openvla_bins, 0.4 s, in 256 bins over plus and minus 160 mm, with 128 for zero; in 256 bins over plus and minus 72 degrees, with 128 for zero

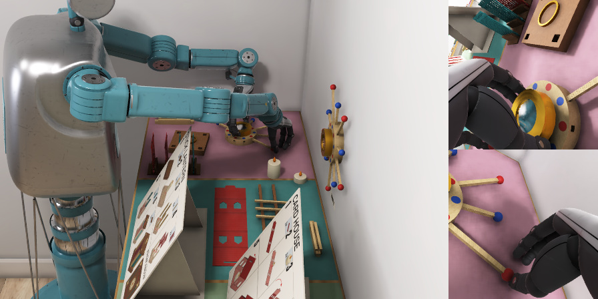R 173 -9 2017, -1 85 52, 68 -38 63, 21, tips 10 29 124, 21 64 126, 4 64 125. L 54 -73 2079, 21 89 40, 47 -45 76, 63, tips 15 -7 124, 21 -85 125, 4 -85 125. Base. Camera 1067, 1 -85 -52

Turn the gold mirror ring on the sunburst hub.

142 130 115 128 128 128 8 122 138 126 128 120 126 129 124 127 128 123 125 128 128 128 128 128 128 128 128 128 128 128 128 128 128 128 128
